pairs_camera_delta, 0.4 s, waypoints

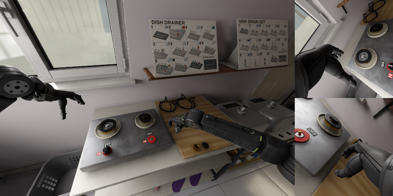R 159 186 601, 0 82 58, -40 -53 75, 45, tips 13 10 105, 20 68 105, 6 68 105, -9 34 55, -18 33 50. L -326 50 436, 0 83 56, -23 54 -81, 81, tips 13 10 103, 18 -89 104, 3 -90 105, -11 -90 102, -24 -88 86. Base. Camera 1373, 0 -83 -56

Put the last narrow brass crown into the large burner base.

R: position x=+133 y=+75 z=-39 rotation rx=-0.5 ry=-0.4 rz=+0.0 grip=-1 thumb thumb_x=+0 thumb_y=+0 thumb_z=+0 index index_x=+0 index_y=+0 index_z=+0 middle middle_x=+0 middle_y=-1 middle_z=+0 ring ring_x=+0 ring_y=+0 ring_z=+0 little little_x=+0 little_y=+0 little_z=+0 | L: position x=+0 y=+0 z=+0 rotation rx=+0.0 ry=-0.1 rz=+0.1 | base forward=+0 left=+0 turn_left=+0.0
